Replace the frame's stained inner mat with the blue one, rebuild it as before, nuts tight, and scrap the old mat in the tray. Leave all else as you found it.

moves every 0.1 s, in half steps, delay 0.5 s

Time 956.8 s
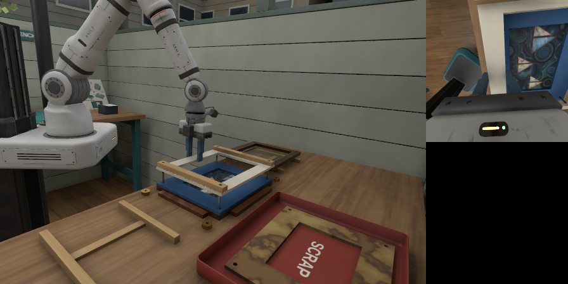C514 R486569454500600500578500437038e435432459

hold
hold
hold
R500512500
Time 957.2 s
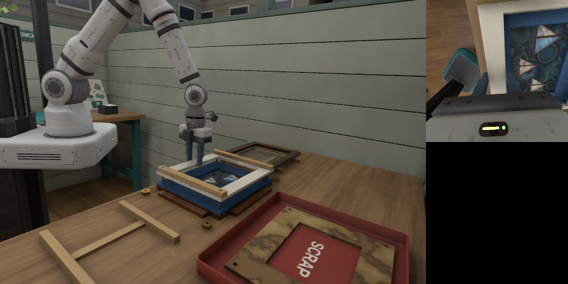C514 R486572454500600500578500437038e438434459

R500524500
R500528498
R500524498
R498514500
R500504500500500500510
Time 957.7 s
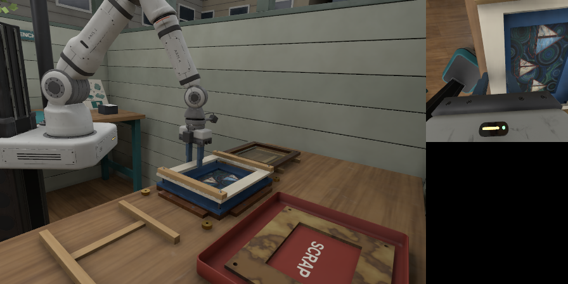C514 R486573454500600500578500437038e439435459

R500500500500500500509
R500500500
hold
hold
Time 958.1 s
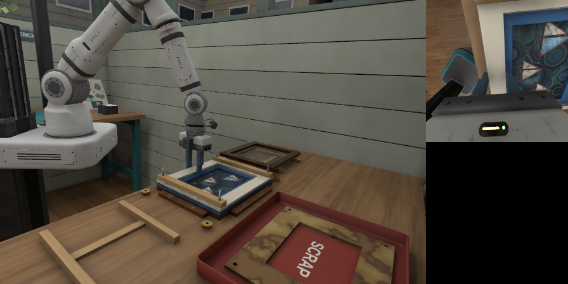C514 R486579454500600500578500437038e442438458

hold
hold
hold
hold
hold
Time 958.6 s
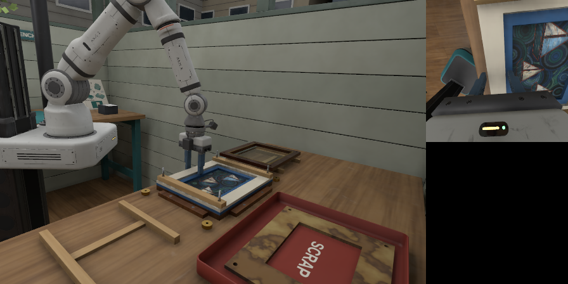C514 R486579454500600500578500437048e443439458

R500470500
R502440502
R513422517498500496500
R527426534495500492500
R547444560485500483500
R558466581480500476477
R563480595476500470500
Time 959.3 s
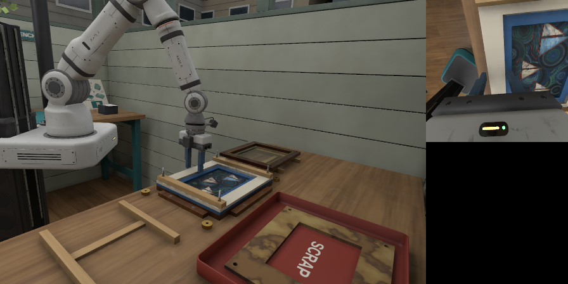C514 R486574454500600500578500437047e439435459

R562488599475500466500
R562490603473500464500
R566490607471500464500
R564496609467502459500
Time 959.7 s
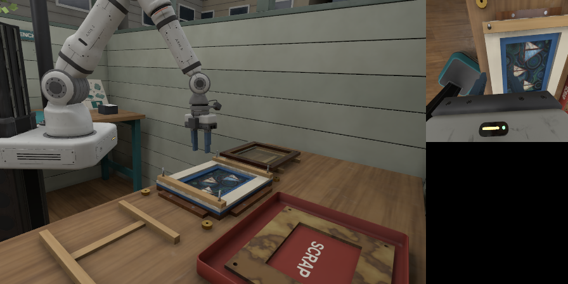C514 R493562463509599492577488437047e432430464

R559504611464500453500
R551514610458500447500
R543522612456500442500
R539530611455500440500
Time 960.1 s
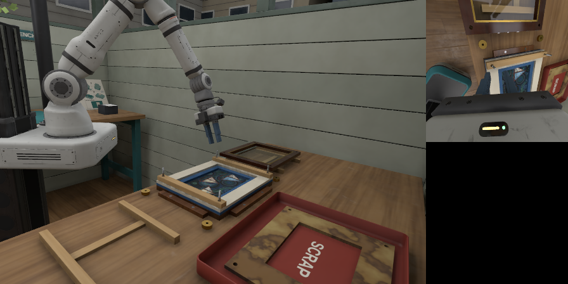C514 R506559484532591474571459443025e433432480

R537532611454500442500
R536548599458500447500
R536566583464500453500
R530568556473500466500
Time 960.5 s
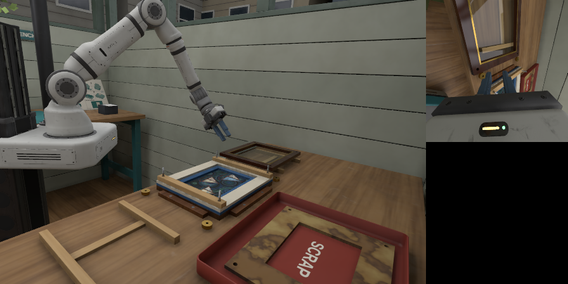C514 R518561507559564451550423460024e438444503

R523558536482500478500
R515532515489500487500
R506514502
hold
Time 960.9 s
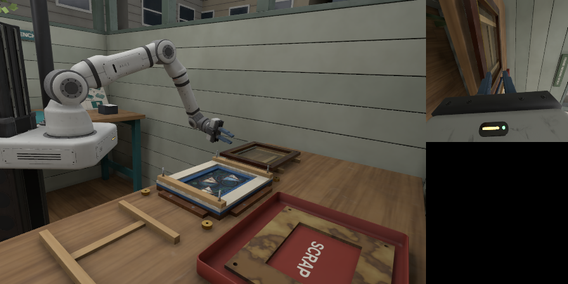C514 R526569530576519438515402488024e444476528

hold
hold
hold
hold
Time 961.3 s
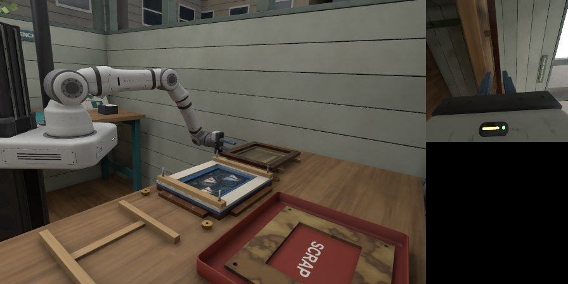C514 R531579537577500437500400500024e446503536

R502500498
hold
R500500500
hold
R500498500
R509498493
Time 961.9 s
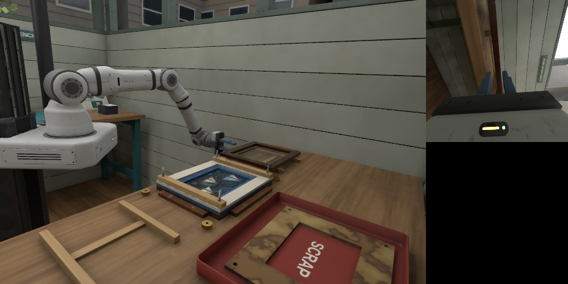C514 R531579537577500437500400500024e446504535

R519496483
R526496478
R526496480
R523498482
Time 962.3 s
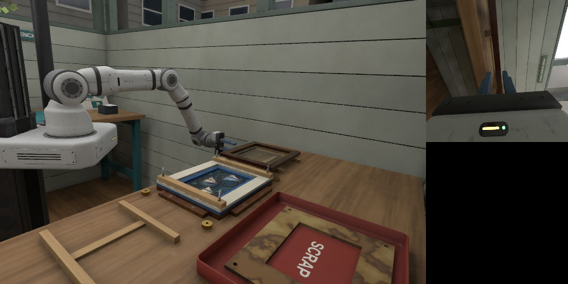C514 R531579537577500437500400500024e447504535

R522500482
R515500487
hold
hold
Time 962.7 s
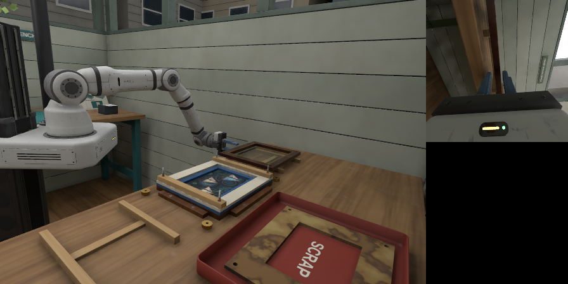C514 R534579534577500437500400500024e448504533

R498500500
R498500500500500500476
hold
hold
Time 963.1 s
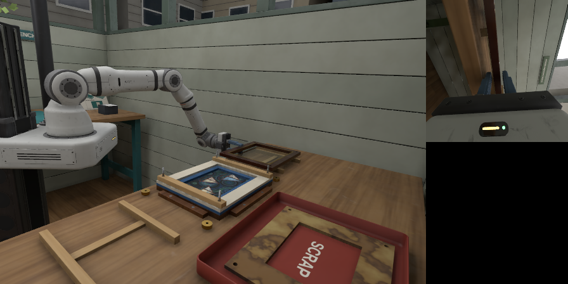C514 R539579530577500437500400500024e451504531

hold
hold
hold
hold
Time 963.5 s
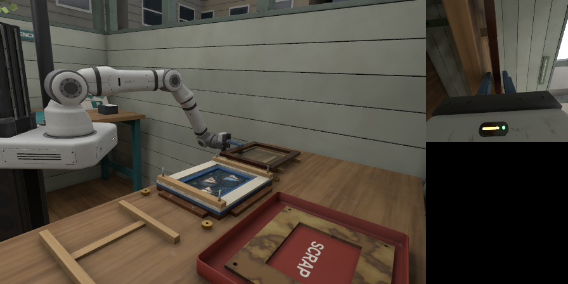C514 R538579530577500437500400500024e451504531

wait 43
R500498498
R500484498498500498500
R500466500496500496500
R500442500
R498430500
R500428500
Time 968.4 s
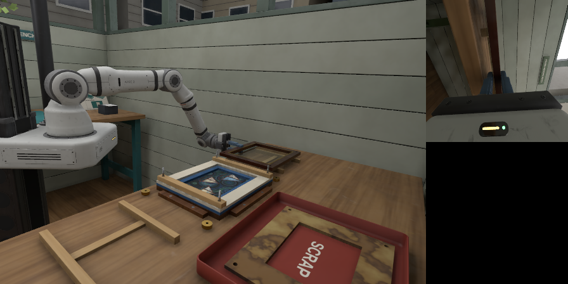C514 R538579530577500437500400500017e451505531

R498432498
R491446487
R482462475
R470480451
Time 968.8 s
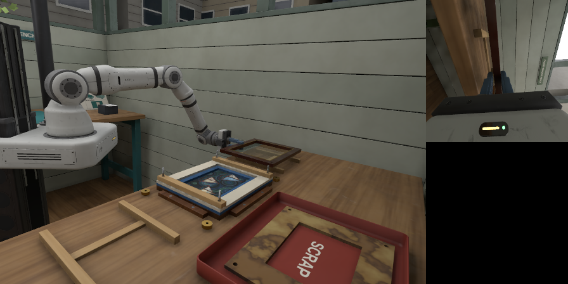C514 R538572530577500437500400500017e450496530

R455490430
R445494413
R441496409
R439496407
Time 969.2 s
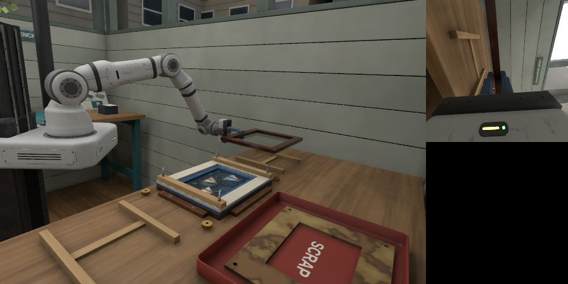C514 R538560529578500437500400500017e449487529

R439496407
R439496405
R439498407
R439498407
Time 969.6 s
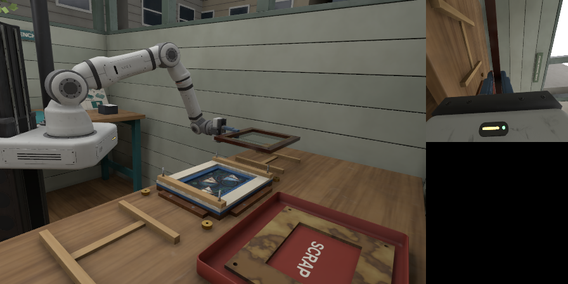C514 R528558514578500437500400500017e448475523

R439496407
R439496407
R439496407
R439498407
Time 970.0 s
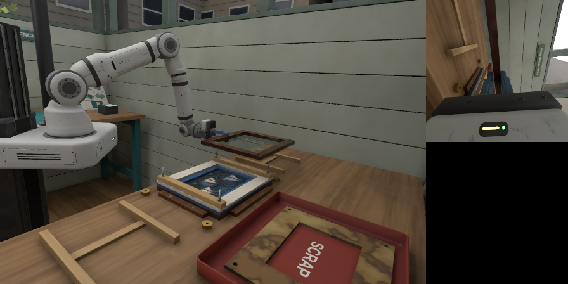C514 R517558497578500438500400500017e449469518

R441496409
R448500420
R457502434
R471512458
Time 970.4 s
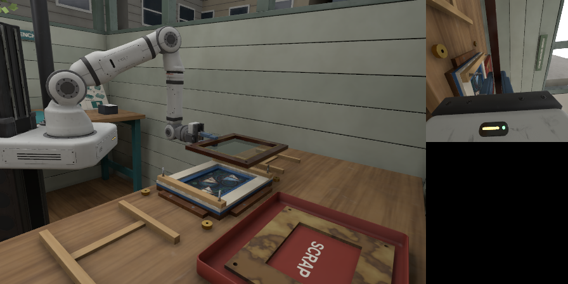C514 R504558477578500438500400500017e452466510

R484522477
R495518492
R498506498
hold
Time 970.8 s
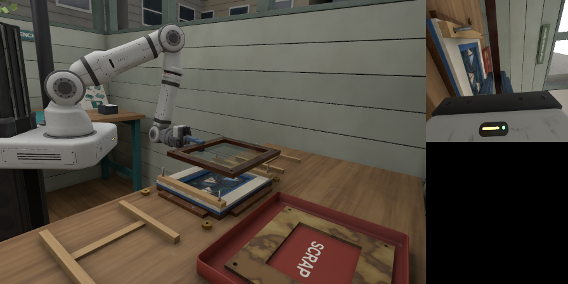C514 R492558459578500437500400500017e457466501

hold
hold
hold
hold
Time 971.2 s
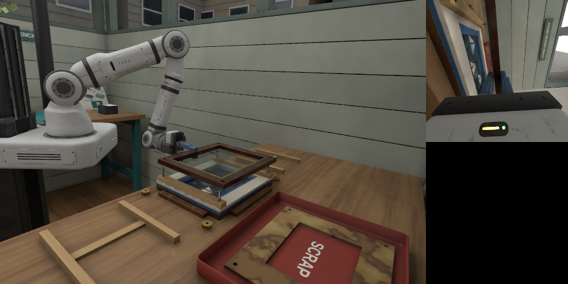C514 R488562453578500437500400500017e461472497

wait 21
R498498500496502496500
R496498500496504496500
R498500500498502496500
R500500500498498496500
hold
hold
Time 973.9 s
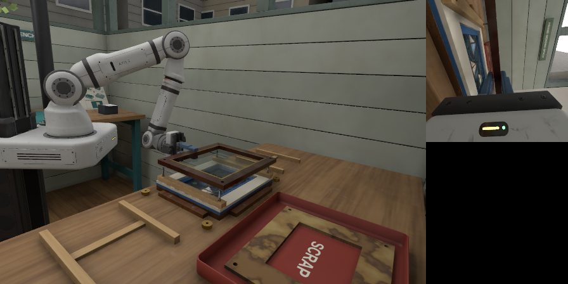C514 R488562453577500437500400500017e461472497

hold
hold
hold
hold
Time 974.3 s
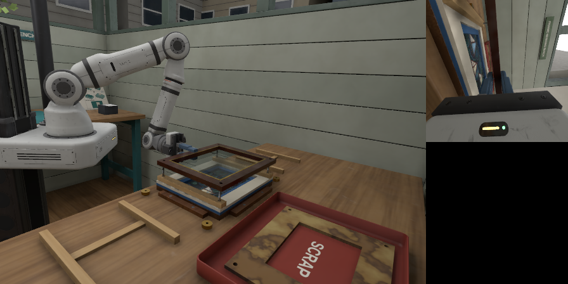C514 R488563453577500436500400500017e462473498

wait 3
R498500500
R498506500
R500508502
R500508502
R498508500
R500500500500500500500
hold
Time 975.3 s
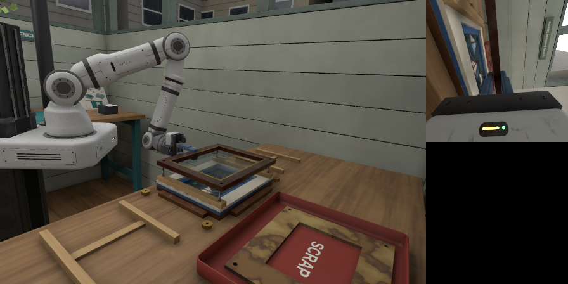C514 R488563453577500436500400500017e462473498

R500494500
hold
hold
hold
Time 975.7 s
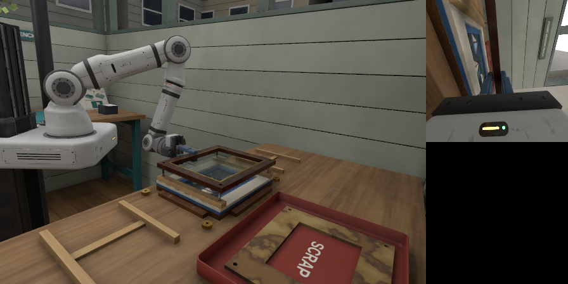C514 R487565453577499436498400500017e463476498

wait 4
R498484500496498498500
R498474500494498498500
R500476500494500496500
hold
hold
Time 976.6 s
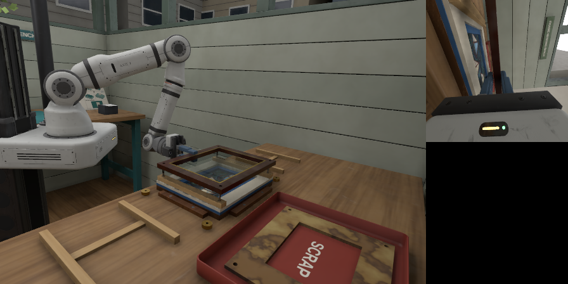C514 R488565453577499436499400500017e462475498

hold
hold
hold
hold
